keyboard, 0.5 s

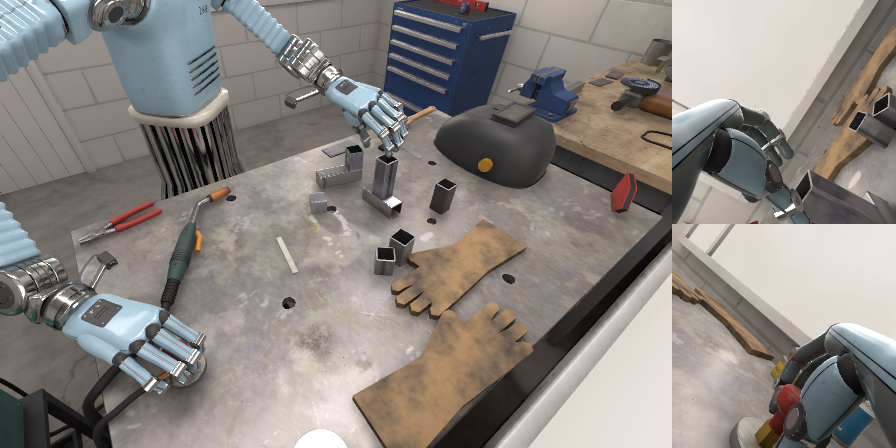R -210 489 224, 38 92 -13, 87 -40 -30, 53, tips 13 14 123, 22 84 119, 5 84 123, -11 90 122, -28 93 106. L 99 365 646, 44 90 -2, -53 28 80, 70, tips 16 -46 128, 24 -132 128, 7 -132 127, -11 -134 122, -28 -136 106. Camera 534, 1 68 73, 100 -2 0

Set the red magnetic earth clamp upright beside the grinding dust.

R> a5 r1 k2 l6 x15 thumb 0 4 2 index 0 1 3 L> a2 s2
